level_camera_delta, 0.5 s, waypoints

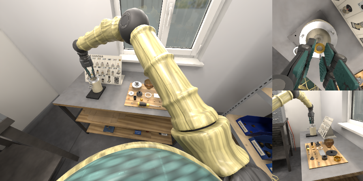R -387 454 663, 0 100 0, 90 0 43, 20. Camera 665, 0 70 71, 100 0 0

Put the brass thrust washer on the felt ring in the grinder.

R500510500500499500494
